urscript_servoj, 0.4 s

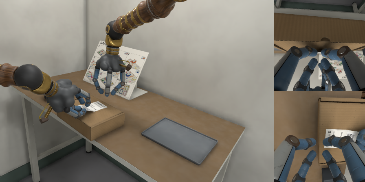R joints 32 73 -114 84 81 -66 -60, 663 -129 927, -10 4 -99, -43 90 8, 32, tips 0 -26 179, 26 0 179, 0 26 179, -26 0 178. L joints 63 22 -133 107 -30 -68 23, 524 -83 897, 75 -17 -64, -28 80 -54, 21, tips 0 20 179, 21 0 179, 0 -20 179, -20 -1 179. Torso joints 560. Base. Camera -150 -555 1319, 87 30 -38, 36 -93 9
servoj([0.5645, 1.2794, -1.9890, 1.4636, 1.4097, -1.1554, -1.0387]) # right
rq_move(213) # right
set_thumb([0.000, -0.026, 0.179]) # right
set_index([0.026, 0.000, 0.179]) # right
set_middle([0.000, 0.026, 0.179]) # right
set_ring([-0.026, 0.000, 0.178]) # right
servoj([1.1009, 0.3896, -2.3204, 1.8590, -0.5183, -1.1812, 0.4054]) # left
rq_move(228) # left
set_thumb([0.000, 0.020, 0.179]) # left
set_index([0.021, 0.000, 0.179]) # left
set_middle([0.000, -0.020, 0.179]) # left
set_ring([-0.020, -0.001, 0.179]) # left
set_torso([0.560])
set_base([0.000, 0.000, 0.0000])

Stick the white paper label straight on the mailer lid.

set_thumb([0.000, -0.026, 0.180]) # right
set_middle([-0.001, 0.026, 0.179]) # right
servoj([1.0919, 0.3749, -2.3050, 1.8475, -0.5215, -1.1777, 0.3967]) # left
rq_move(227) # left
set_thumb([0.000, 0.020, 0.178]) # left
set_index([0.020, 0.000, 0.179]) # left
set_middle([0.000, -0.019, 0.178]) # left
set_base([0.000, 0.000, 0.0001])
